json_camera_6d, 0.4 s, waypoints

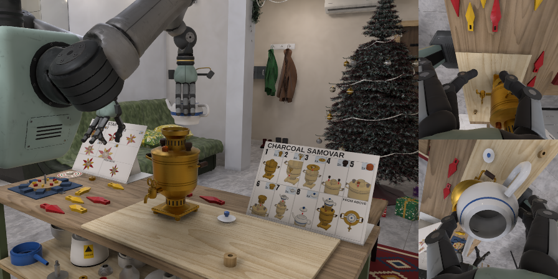R -78 -104 1228, 0 98 18, 3 18 -98, 104, tips 0 -63 145, 23 78 145, 0 59 147, -23 78 145. L -370 -1 1355, -1 98 18, 60 -14 79, 40, tips 0 30 145, 23 -100 131, 0 -28 146, -23 -100 131. Base. Camera 536, 1 -98 -19
{"right": {"position": [-0.078, -0.104, 1.228], "rotation": [0.999, -0.010, 0.033, 0.034, 0.184, -0.982], "gripper": 0.104, "thumb": [0.000, -0.063, 0.145], "index": [0.023, 0.078, 0.145], "middle": [0.000, 0.059, 0.147], "ring": [-0.023, 0.078, 0.145]}, "left": {"position": [-0.370, -0.001, 1.355], "rotation": [-0.802, -0.114, 0.586, 0.597, -0.137, 0.790], "gripper": 0.040, "thumb": [0.000, 0.030, 0.145], "index": [0.023, -0.100, 0.131], "middle": [0.000, -0.028, 0.146], "ring": [-0.023, -0.100, 0.131]}, "base": [0.000, 0.000, 0.000]}

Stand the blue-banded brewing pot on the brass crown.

{"right": {"position": [-0.100, -0.105, 1.256], "rotation": [0.999, -0.014, 0.032, 0.034, 0.184, -0.982], "gripper": 0.089, "thumb": [0.000, -0.039, 0.147], "index": [0.023, 0.078, 0.145], "middle": [0.000, 0.021, 0.145], "ring": [-0.023, 0.078, 0.145]}, "left": {"position": [-0.369, -0.001, 1.355], "rotation": [-0.802, -0.114, 0.586, 0.597, -0.138, 0.790], "gripper": 0.039, "thumb": [0.000, 0.029, 0.145], "index": [0.023, -0.103, 0.129], "middle": [0.000, -0.027, 0.146], "ring": [-0.023, -0.103, 0.129]}, "base": [0.000, 0.000, 0.000]}
